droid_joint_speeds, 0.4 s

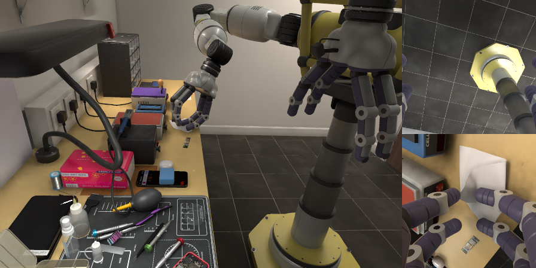R joints 101 75 -118 144 46 -69 -90, 553 -419 34, 52 1 -85, -84 19 -51, 22, tips 29 -26 235, 29 22 233, -29 25 235, -29 -26 234. L joints 110 40 -89 123 -69 94 -21, 492 195 264, 0 0 -100, -26 -96 0, 202, tips 29 117 235, 29 -117 234, -29 -117 234, -29 117 234. Torso joints 547. Camera 1090 491 521, -51 -73 -46, -83 55 6

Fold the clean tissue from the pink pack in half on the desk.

[0.04, 0.01, 0.03, 0.00, 0.12, -0.02, -0.05, 0.85, 0.000, 0.000, 0.000, 0.000, 0.009, 0.006, 0.000, 0.000, 0.000, 0.000, 0.000, 0.000, 0.00, 0.00, 0.00, 0.00, 0.00, 0.00, 0.00, 0.00, 0.000, 0.000, 0.000, 0.000, 0.000, 0.000, 0.000, 0.000, 0.000, 0.000, 0.000, 0.000, 0.000]
